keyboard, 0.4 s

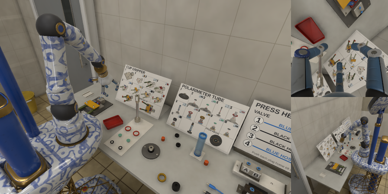R -224 611 962, 12 94 31, 36 -34 87, 68, tips 0 -42 146, 37 21 147, -36 21 147. Base. Camera 1631, 1 57 82, 100 -2 0

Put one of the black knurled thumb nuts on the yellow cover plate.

B -31 -61 0.0
